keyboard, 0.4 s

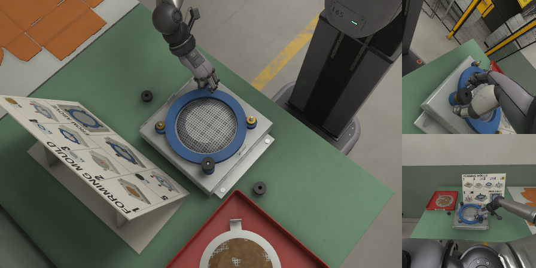R -21 899 538, 0 100 0, 71 0 -71, 46, tips 13 9 104, 20 68 105, 5 68 105, -8 34 55. Base. Camera 991, -3 92 39, 100 3 0

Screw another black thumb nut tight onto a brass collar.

> r1 q4 x7 thumb 0 7 0 index 0 -6 0 middle 0 -6 0 ring 0 0 1
